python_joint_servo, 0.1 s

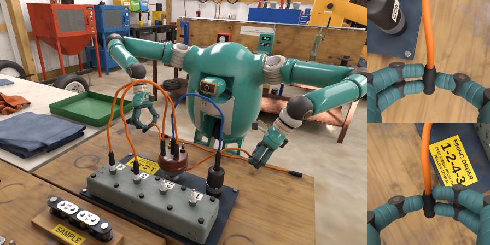R joints 90 80 -82 123 -91 51 -97, 441 -167 117, 26 36 -89, 93 -35 13, 9, tips 0 -14 130, 12 11 130, -12 13 131. L joints 70 87 -64 111 -71 59 -138, 441 261 105, 13 -42 -90, -99 -13 -8, 10, tips 0 15 129, 12 -12 130, -12 -13 131. Torso joints 478. Base. Camera 1149 331 576, -81 -38 -44, -45 89 4
right.servo_j([1.565, 1.391, -1.433, 2.154, -1.588, 0.882, -1.684])
right.gripper.move(0.009)
right.move_thumb(0.000, -0.014, 0.130)
right.move_index(0.012, 0.011, 0.130)
right.move_middle(-0.012, 0.013, 0.131)
left.servo_j([1.219, 1.518, -1.123, 1.943, -1.245, 1.025, -2.407])
left.gripper.move(0.010)
left.move_thumb(0.000, 0.015, 0.129)
left.move_index(0.012, -0.012, 0.130)
left.move_middle(-0.012, -0.013, 0.131)
torso.move(0.478)
base.move(0.000, 0.000, 0.000)

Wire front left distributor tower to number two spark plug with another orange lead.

right.servo_j([1.487, 1.423, -1.382, 2.240, -1.693, 0.669, -1.509])
right.gripper.move(0.000)
right.move_thumb(0.000, 0.002, 0.119)
right.move_index(0.012, -0.001, 0.123)
right.move_middle(-0.012, -0.001, 0.123)
left.servo_j([1.085, 1.576, -1.044, 1.890, -0.971, 0.914, -2.649])
left.gripper.move(0.000)
left.move_thumb(0.000, 0.000, 0.120)
left.move_index(0.012, -0.002, 0.124)
left.move_middle(-0.012, 0.002, 0.122)
